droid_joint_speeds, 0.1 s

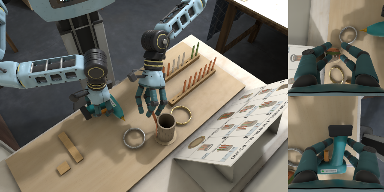R joints 64 26 -81 101 -115 101 64, 418 -83 72, -1 -16 -99, -99 -15 4, 29, tips 19 -15 131, 19 31 131, -19 28 131, -19 -34 131. L joints 70 46 -89 113 43 -50 90, 537 64 126, 57 -38 -73, -82 -28 -49, 22, tips 19 19 131, 19 -18 131, -19 -19 132, -19 19 131. Torso joints 752. Base. Camera 893 -107 777, -52 23 -82, 43 90 -3

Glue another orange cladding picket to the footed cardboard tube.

[0.00, 0.00, 0.00, 0.00, 0.00, 0.00, 0.00, 0.87, 0.000, 0.000, 0.000, 0.000, 0.000, 0.000, 0.000, 0.000, 0.000, 0.000, 0.000, 0.000, -0.22, -0.06, -0.04, 0.21, -1.18, -0.31, 0.30, 0.79, 0.000, 0.000, 0.000, 0.000, 0.000, 0.000, 0.000, 0.000, 0.000, 0.000, 0.000, 0.000, 0.000, 0.000, 0.000, 0.00]
